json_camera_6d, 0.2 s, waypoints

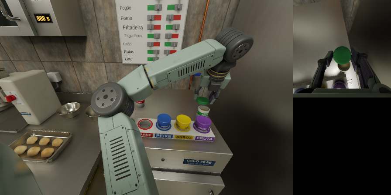R 261 -1 494, 12 59 80, 96 15 -25, 52. Base. Camera 343, 0 -87 -50
{"arm": {"position": [0.261, -0.001, 0.494], "rotation": [0.263, -0.797, 0.544, 0.957, 0.145, -0.250], "gripper": 0.052}, "base": [0.000, 0.000, 0.000]}

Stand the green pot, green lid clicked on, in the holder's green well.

{"arm": {"position": [0.258, 0.016, 0.469], "rotation": [0.263, -0.797, 0.544, 0.957, 0.145, -0.250], "gripper": 0.042}, "base": [0.000, 0.000, 0.000]}
